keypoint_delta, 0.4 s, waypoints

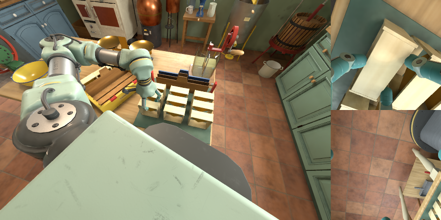R 531 264 -88, 0 100 0, -85 0 53, 142, tips 0 -82 147, 71 41 147, -71 41 147. L -87 482 336, 0 100 0, -71 0 70, 56, tips 0 36 146, 32 -18 147, -31 -17 146. Base. Head 32 59. Camera 1401, 0 86 51, 100 0 0

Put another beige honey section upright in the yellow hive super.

R500500500t500500500m500500500 L494452499509499488490499510t500498500i496502499m502499500 B500500500 E500500
